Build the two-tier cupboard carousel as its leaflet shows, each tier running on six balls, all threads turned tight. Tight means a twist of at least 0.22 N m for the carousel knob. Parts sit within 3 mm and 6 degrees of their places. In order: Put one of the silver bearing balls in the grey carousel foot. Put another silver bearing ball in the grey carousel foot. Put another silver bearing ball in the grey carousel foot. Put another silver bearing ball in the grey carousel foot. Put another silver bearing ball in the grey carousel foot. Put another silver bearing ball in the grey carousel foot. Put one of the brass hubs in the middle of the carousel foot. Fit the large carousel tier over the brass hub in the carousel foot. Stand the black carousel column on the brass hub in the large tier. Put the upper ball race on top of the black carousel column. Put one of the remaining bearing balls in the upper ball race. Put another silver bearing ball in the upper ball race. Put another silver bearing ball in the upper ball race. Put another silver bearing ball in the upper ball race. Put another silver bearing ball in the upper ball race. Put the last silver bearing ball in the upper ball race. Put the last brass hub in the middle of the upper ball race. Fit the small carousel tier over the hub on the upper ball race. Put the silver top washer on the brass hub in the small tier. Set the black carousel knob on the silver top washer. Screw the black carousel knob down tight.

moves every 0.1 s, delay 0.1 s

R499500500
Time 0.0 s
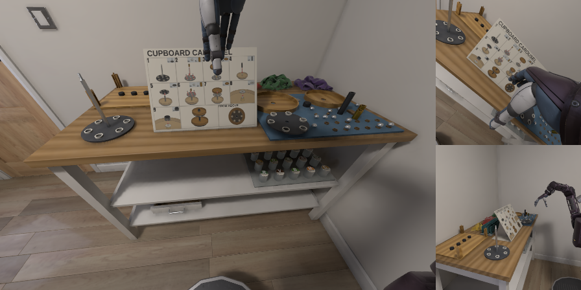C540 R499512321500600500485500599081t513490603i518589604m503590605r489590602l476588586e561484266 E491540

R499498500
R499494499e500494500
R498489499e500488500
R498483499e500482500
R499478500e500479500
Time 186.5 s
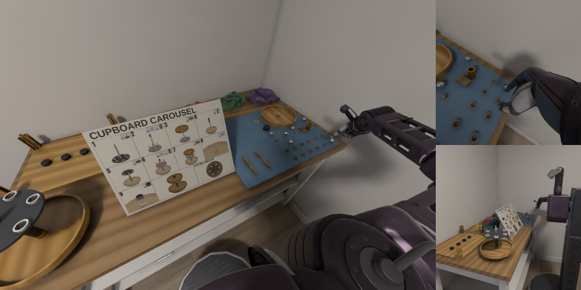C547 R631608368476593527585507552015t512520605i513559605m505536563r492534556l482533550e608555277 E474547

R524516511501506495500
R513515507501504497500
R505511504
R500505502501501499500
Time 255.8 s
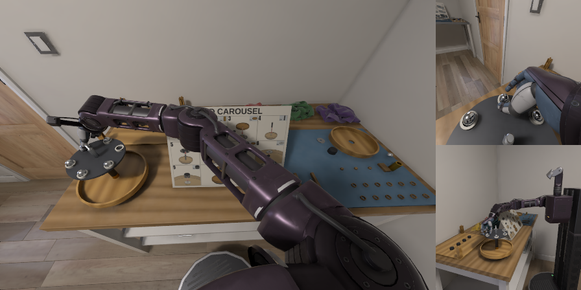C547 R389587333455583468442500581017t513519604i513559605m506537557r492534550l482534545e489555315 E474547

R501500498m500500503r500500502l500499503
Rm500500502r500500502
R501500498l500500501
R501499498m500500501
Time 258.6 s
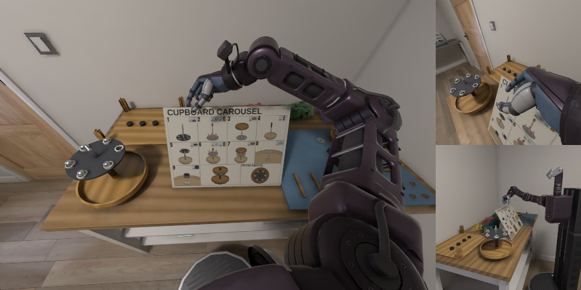C547 R489553337436568464455505589016t513520604i512559605m505536562r492533555l482533550e589549308 E474547

R560506492497515501500
R559507492497515501500
R559507492497516500500
R559508493496517499500e526502441
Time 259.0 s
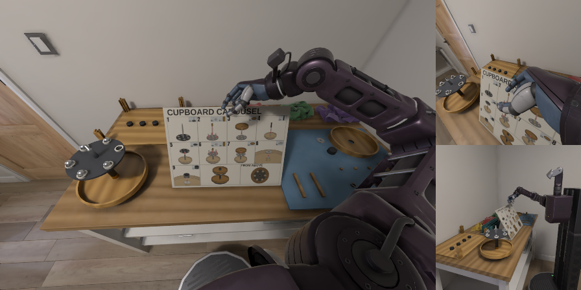C547 R510555335429566474472508596016t513520604i512559605m505536562r492533555l482533550e602549291 E474547

R558508494496517498500e519502443
R558509495496517498500e514501444
R558509496496517497500e509500449
R558509498495518496500e505500456
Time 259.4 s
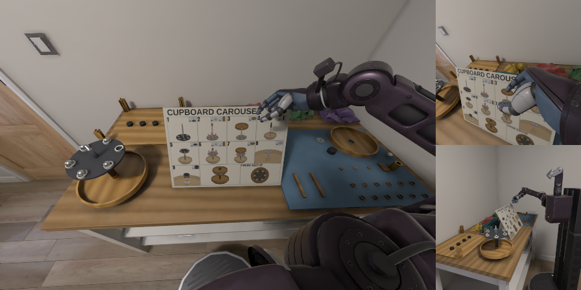C547 R534558333426566488496513599016t513520604i512559605m505536562r492533555l482533550e611549268 E474547

R557509500495518495500e502500464
R556510502495518495500
R557510503496518494500
R556511504495518493500
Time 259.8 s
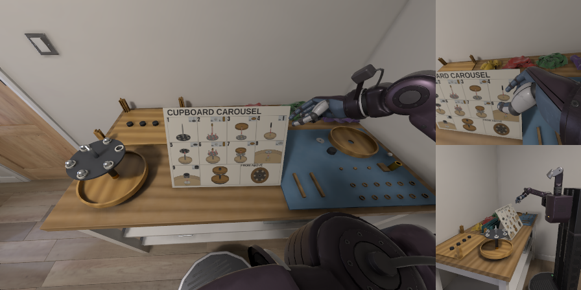C547 R558562333428569502521519596016t513520604i512559605m505536562r492533555l482533550e612549252 E474547

R556512505495518493500
R555513506495518493500e499496488
R555514507496519492500
R554516508496519492500
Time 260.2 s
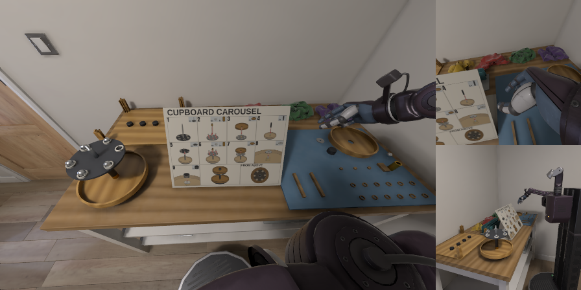C547 R584568336438576516548522585016t513520604i512559605m505536562r492533555l482533550e611546244 E474547

R553518509496519491500
R552519509496519491500
R551521510496519492500
R551523511496519492500e501498513
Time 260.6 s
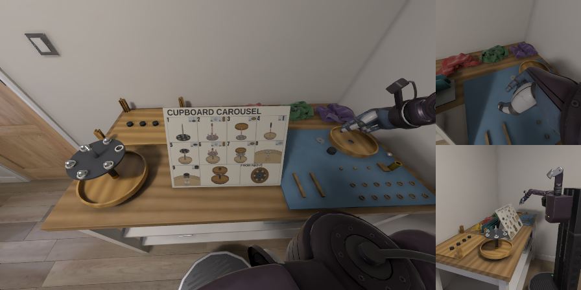C547 R604574339450583525568520570016t513520604i512559605m505536562r492533555l482533550e611544244 E474547

R550524511496519492500
R549525511497518492500
R548527511497519492500
R547528511498519492500
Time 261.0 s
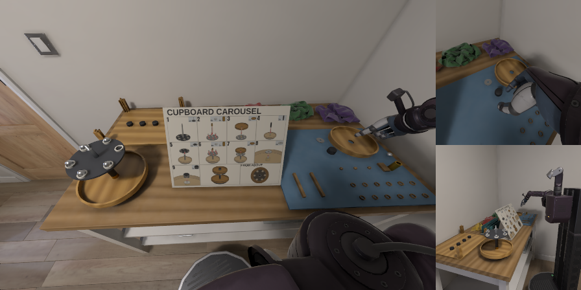C547 R625584343465589531585516550016t513520604i512559605m505536562r492533555l482533550e611543249 E474547

R546529512498519492500
R546530512498518492500
R544532512498518492500
R542533511498517492500
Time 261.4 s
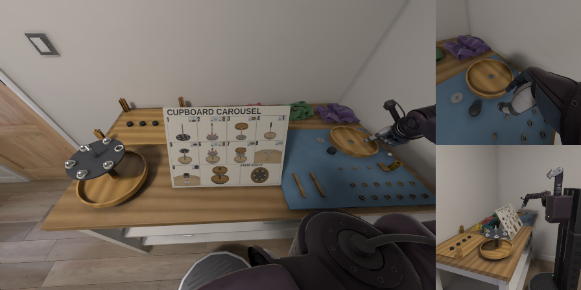C547 R648597347485593534597508523016t513520604i512559605m505536562r492533555l482533550e611545264 E474547

R534531510499514494500
R524526508500510495500
R511516505500506497500
hold
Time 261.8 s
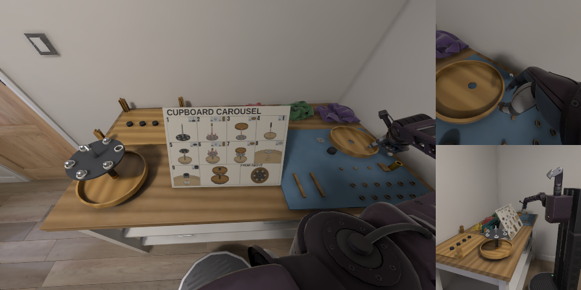C547 R661608350496594534600502507016t513520604i512559605m505536562r492533555l482533550e609549273 E474547

R498500501
hold
hold
hold
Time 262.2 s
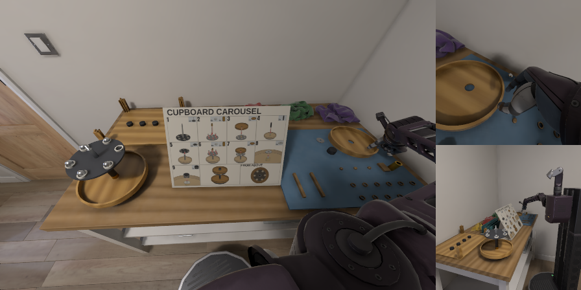C547 R662609350498594534600500504016t513520604i512559605m505536562r492533555l482533550e608549276 E474547

hold
R497500501
R496500502
hold
R498499500
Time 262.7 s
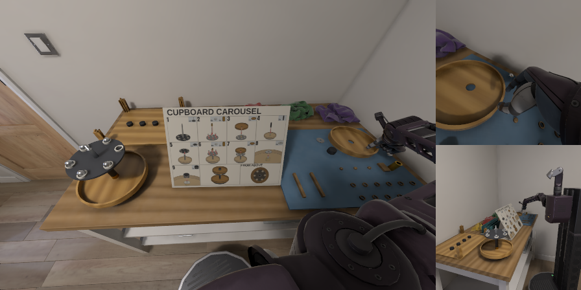C547 R661610351498594534600500504016t513520604i512559605m505536562r492533555l482533550e608549276 E474547

hold
hold
B499499500
B496492500
B490480499
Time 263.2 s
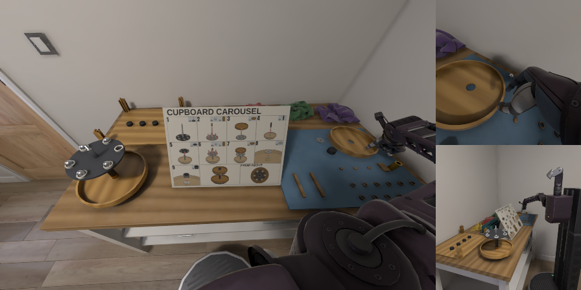C547 R661609351498594534600500504016t513520604i512559605m505536562r492533555l482533550e608549276 E474547

R501501500 B483467499
B479459499
B478456498
B479459498
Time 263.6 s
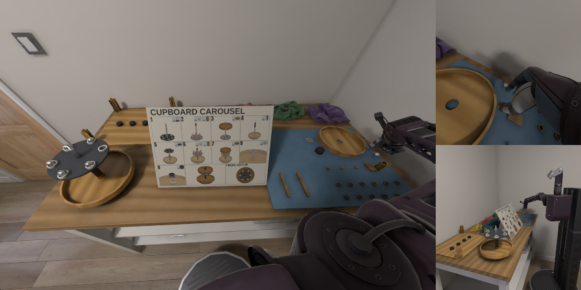C547 R661610351498594534600501504016t513520604i512559605m505536562r492533555l482533550e608550277 E474547

B483467499
B489479500
hold
hold
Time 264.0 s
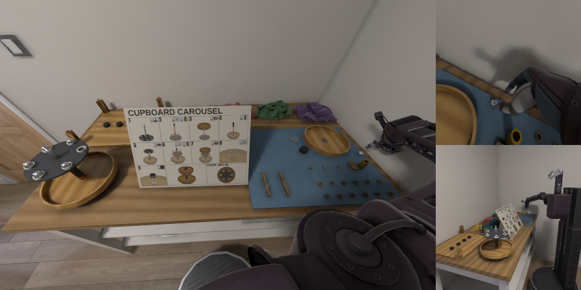C547 R660610351498594534600501504016t513520604i512559605m505536562r492533555l482533550e606549276 E474547

hold
hold
hold
hold
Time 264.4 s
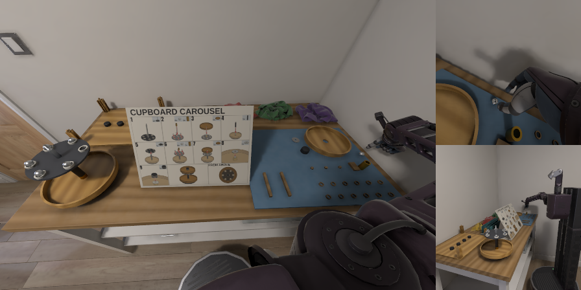C547 R662609351498594534600500504016t513520604i512559605m505536562r492533555l482533550e609549276 E474547

hold
hold
hold
hold
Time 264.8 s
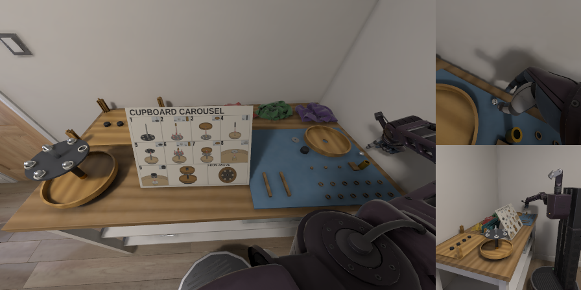C547 R661609351498594534600500504016t513520604i512559605m505536562r492533555l482533550e608549276 E474547

R501507501
R502514501
R502517501
R500514500
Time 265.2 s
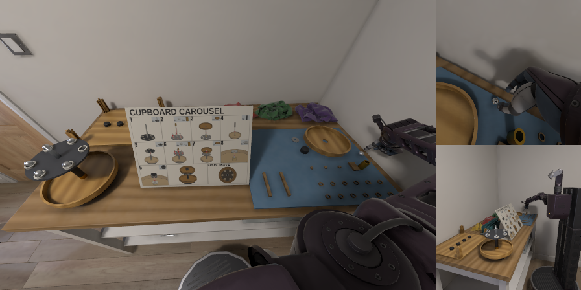C547 R662614351498594534600500504016t513520604i512559605m505536562r492533555l482533550e607551279 E474547

R499509500
R499504500
hold
hold
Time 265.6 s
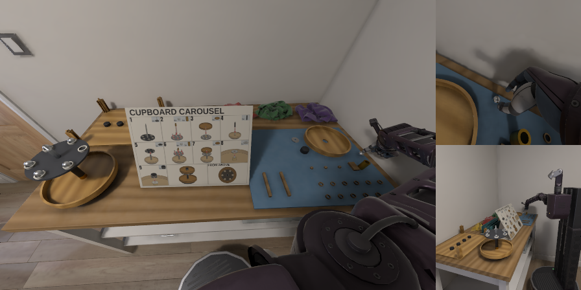C547 R663617352498594534600500504016t513520604i512559605m505536562r492533555l482533550e607551280 E474547

hold
hold
hold
R498499499
R498499498
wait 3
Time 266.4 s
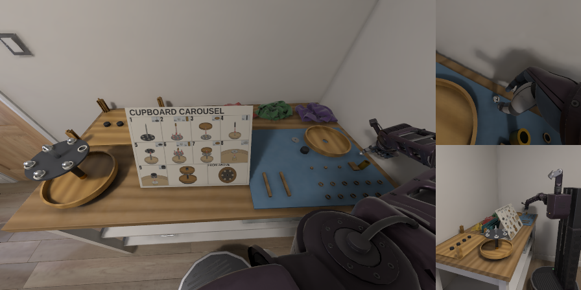C547 R663617351498594534600500504016t513520604i512559605m505536562r492533555l482533550e607551280 E474547

R498507503500501500500
R498514507
R498517508
R498516507t500505500i500494500
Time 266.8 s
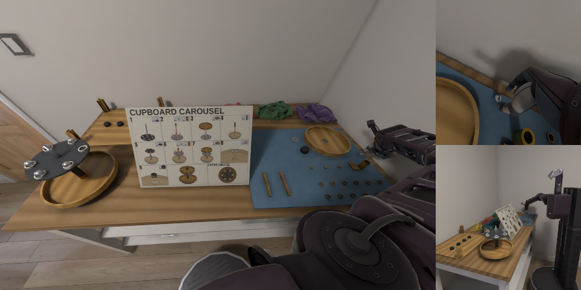C547 R663621353498594534600501504016t513520604i512559605m505536562r492533555l482533550e605554285 E474547

R498511504500500499500
R497505502
Rt500504500i501494500
Rt499500500i501498500
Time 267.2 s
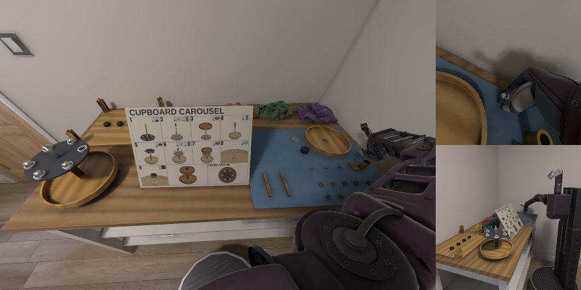C547 R663625355499594534600500504009t513524604i513554606m505536562r492533555l482533550e603555288 E474547

Rt500504499i501493498m500500499
Rt501509497i502490496m500500497r500500498l500500498
Rt501511497l501500498
R498499499t501512497i501490497m500500497r500500497
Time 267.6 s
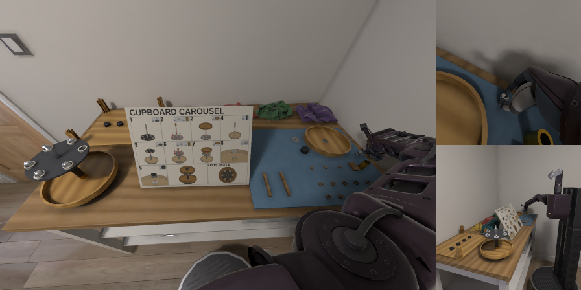C547 R662625355499594534600500504008t513524604i513551605m506537561r492533555l482533550e603555288 E474547

Rm500500497l501500498
R496494499r500500498
R492484499500498500500m500500497r500500498l500500498
R482474500500495501500
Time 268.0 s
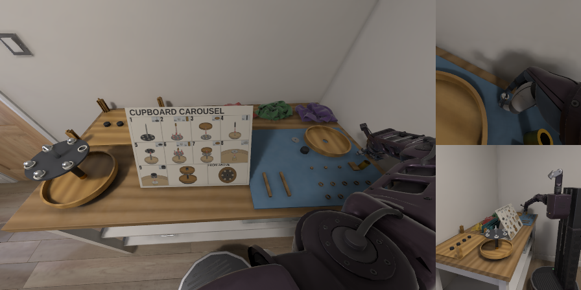C547 R662624355499594534600500504007t513525604i513551605m506537557r492533552l483533547e604555287 E474547

R470467500501490502500t502511497m500500497r500500498l500500498
R459464501501487502500
R453463502501485502500
R451464502501484502500m500501498r500501498l500501498
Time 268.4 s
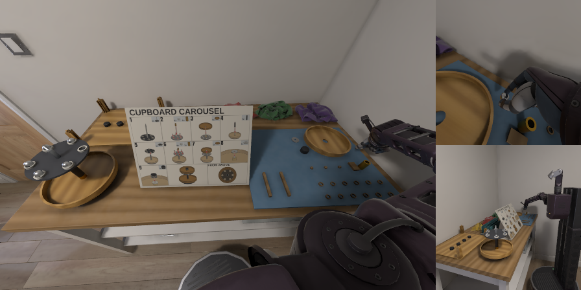C547 R652613355494594534599501515007t513525604i513551605m506537554r492533550l482533545e608549276 E474547

R450467502502483503500e505493476
R449468502502483503500e504497479
R448469502502483503500
R448469502502483504500r499501499l500501500
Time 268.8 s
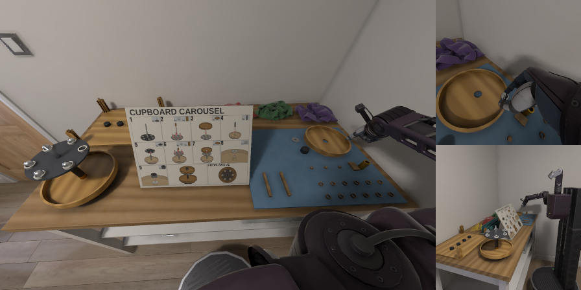C547 R630598356483592534592503538008t513525604i513551605m506538553r492534548l482534543e611546264 E474547

R447470502501482504500
R447471502502483504500
R447472501502483504500
R447472501502483504500r500501500
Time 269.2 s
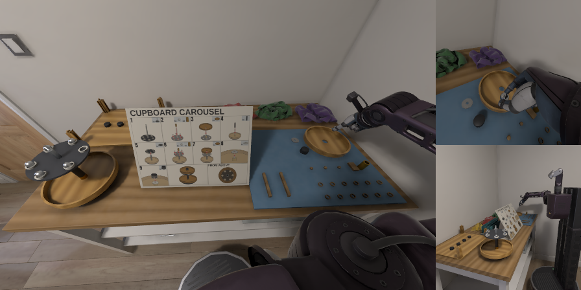C547 R612587356473591532582505556008t513525604i513551605m506538553r491535547l482535543e611545261 E474547

R447471501502483504500
R446472501503483504500
R446473500503484504500e499506510
R446474499503484505500
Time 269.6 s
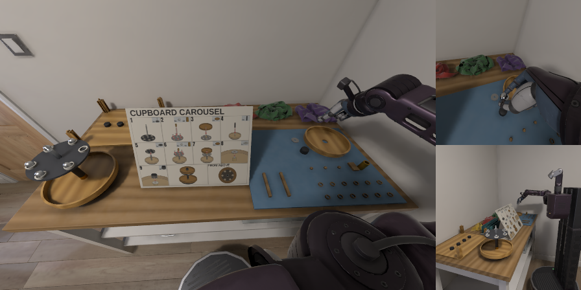C547 R591576356462588527567506574008t513525604i513551605m506538553r491536547l482535543e611544262 E474547

R446474498504484505500
R446475498504484505500
R445476497504484504500
R444478497504484504500
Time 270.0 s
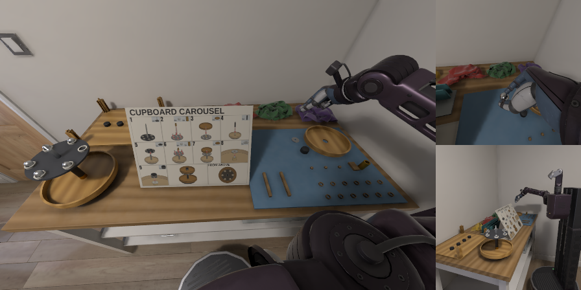C547 R570565356452585523550505587008t513525604i513551605m506538553r491536547l482535543e610545267 E474547

R443479496504485504500
R444481495505485504500
R443483495505485504500
R442485494505484504500
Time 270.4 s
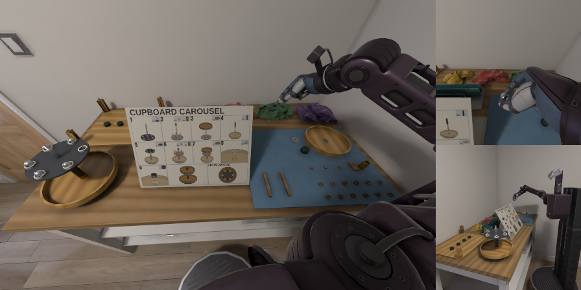C547 R548556354444581516530502595008t513525604i513551605m506538553r491536547l482535543e608546277 E474547

R442488494504484504500
R441489494504484503500
R441492494504484502500
R440493494505484502500
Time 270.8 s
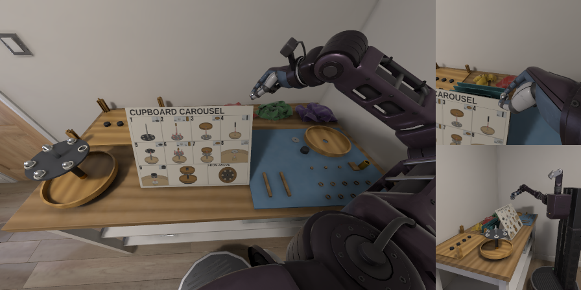C547 R525551351437577508509497600008t513525604i513551605m506538553r491536547l482535543e602548291 E474547

R440496495504485502500e472503536
R440497494504485502500e468501536
R440498494504485501500
R441500493503486500500
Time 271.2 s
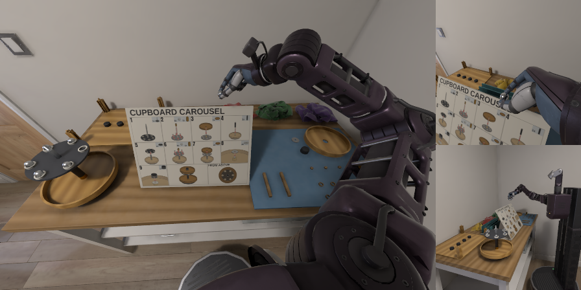C547 R498549348435576497485490598008t513525604i513551605m506538553r491536547l482535543e586550310 E474547

R441501493502487500500
R441502493502488500500
R441503493502488500500
R441504492502489499500
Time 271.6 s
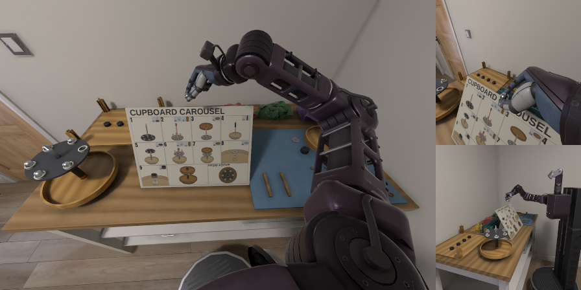C547 R475550345437576488467488594008t513525604i513551605m506538553r491536547l482535543e568551323 E474547

R440504492501491499500
R440504491501493498500
R441505491500494498500
R441505491500495498500
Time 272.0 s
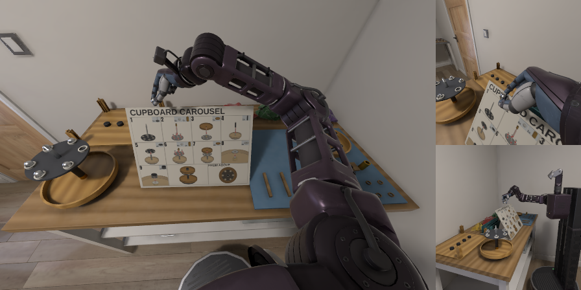C547 R454552343440578481456488589008t513525604i513551605m506538553r491536547l482535543e552551328 E474547

R442505491499496498500
R441506490499497498500
R441507489499499498500e448488495
R442509489498500497500
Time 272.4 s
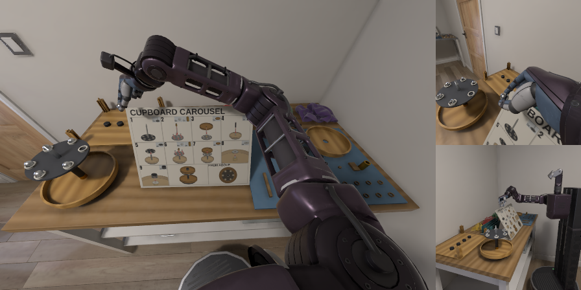C547 R431554339444580476450491586008t513525604i513551605m506538553r491536547l482535543e529551330 E474547

R443511490498501497500
R446516490498501497500
R450520491499502497500
R456524492499502497500
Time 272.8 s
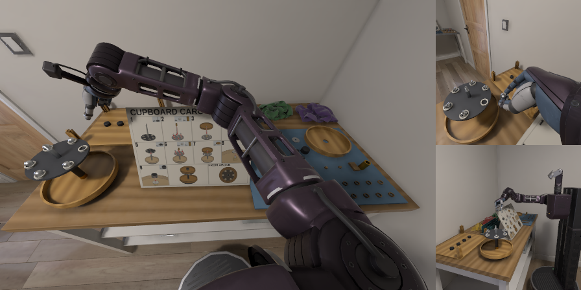C547 R408559335448581473449496586008t513525604i513551605m506538553r491536547l482535543e507547325 E474547

R462527492499503498500e464506480
R471530494499503499500e474502485
R479531496e483499489
R486529498500501499500e488501491
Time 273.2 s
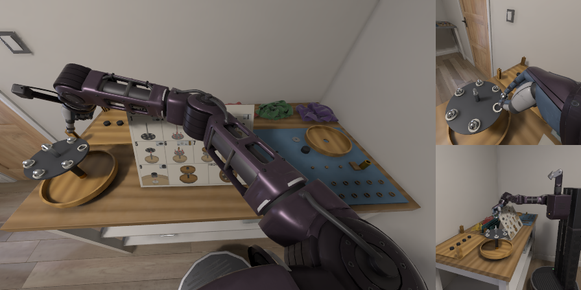C547 R393569332451583473451499587008t513525604i513551605m506538553r491536547l482535543e492549317 E474547

R492529499500501499500e492510495
R496524500e494513497
R498520500e498510499
R499518499t500505499i501495499
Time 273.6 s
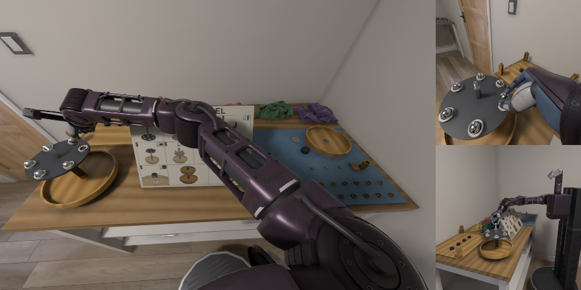C547 R388581332451583473452500588008t513525604i513551605m506538553r491536547l482535543e489552314 E474547

R500512499t500499500i500499500
R500508499t500498500i500502500
Rt500496500i500504500
R500500499t500496500i500505500
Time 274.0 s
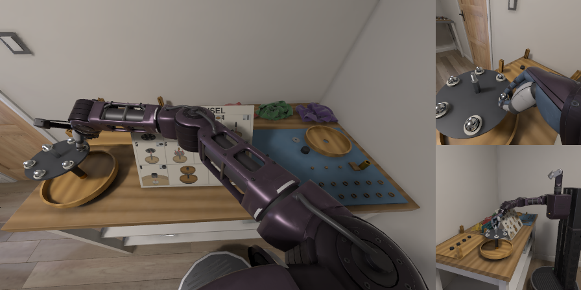C547 R388587332451583473452500588010t513523605i513553606m506538553r491536547l482535543e488554314 E474547

Rt500497500i500505500m500500501r500500501l500499501
Rt500499500m500499505r500499504l500499503
Rm500498506r500499503
Rm500499506r500499506l501498503
